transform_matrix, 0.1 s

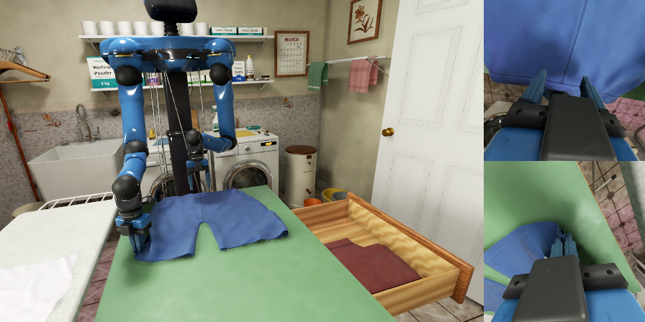R 606 -233 175, 0 -1 -100, -50 -87 0, 7. L 312 25 230, 17 0 -99, -1 -100 0, 68. Base. Camera 1366 -102 697, -90 29 -32, 32 95 -4
right matrix: 0.866 -0.500 0.003 0.606 -0.500 -0.866 -0.007 -0.233 0.006 0.004 -1.000 0.175; gripper: 0.007
left matrix: 0.985 -0.010 0.172 0.312 -0.009 -1.000 -0.004 0.025 0.172 0.002 -0.985 0.230; gripper: 0.068
base: 0.000 0.000 0.000

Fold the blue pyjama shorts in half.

right matrix: 0.870 -0.492 0.002 0.605 -0.492 -0.870 -0.007 -0.236 0.005 0.005 -1.000 0.173; gripper: 0.008
left matrix: 0.986 -0.014 0.168 0.313 -0.014 -1.000 -0.003 0.022 0.168 0.001 -0.986 0.230
